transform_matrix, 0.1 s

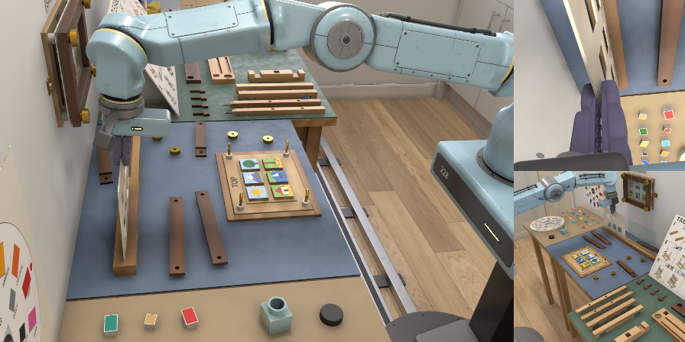R 803 -22 161, 9 0 -100, -100 -1 -9, 2. Base. Camera 717 724 640, -16 -81 -56, -99 15 6
matrix: 0.011 -0.996 0.090 0.803 -1.000 -0.011 0.001 -0.022 0.000 -0.090 -0.996 0.161; gripper: 0.002
base: 0.000 0.000 0.000

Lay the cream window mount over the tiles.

matrix: 0.011 -0.995 0.103 0.804 -1.000 -0.010 0.002 -0.022 -0.001 -0.103 -0.995 0.172; gripper: 0.000
